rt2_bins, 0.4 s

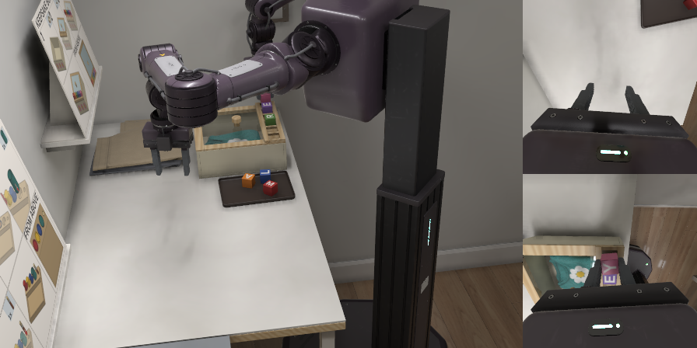R 467 -197 141, 0 0 -100, -68 -73 0, 29. L 352 359 197, 0 0 -100, -88 -47 0, 58. Base. Camera -719 1446 1096, 51 -69 -52, -82 -57 -5

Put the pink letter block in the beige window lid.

0 129 127 124 128 129 112 255 128 128 128 128 128 128 120 128 128 128
